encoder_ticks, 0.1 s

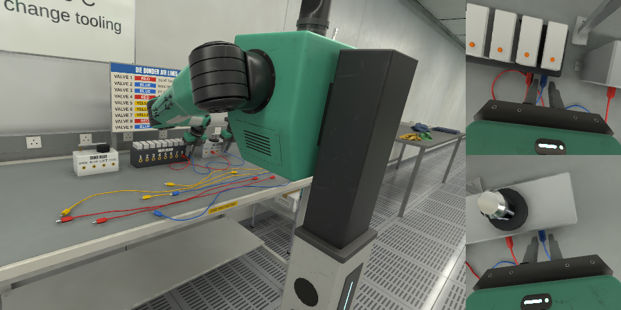R joints 83 45 -109 78 -106 50 -136, 733 -354 53, 35 -1 -94, -3 -100 0, 22. L joints 70 -8 -88 49 52 -70 62, 734 -121 52, 36 1 -93, 0 -100 -1, 22. Torso joints 737. Base. Camera -343 573 457, 70 -65 -29, -65 -75 11
2996,2560,804,2935,846,2614,500,22,2847,1960,1052,2602,2645,1248,2757,22,737,0,0,2048

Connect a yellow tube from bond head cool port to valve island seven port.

3025,2609,801,3010,808,2664,627,22,2867,2007,1042,2716,2648,1182,2869,22,736,0,0,2048
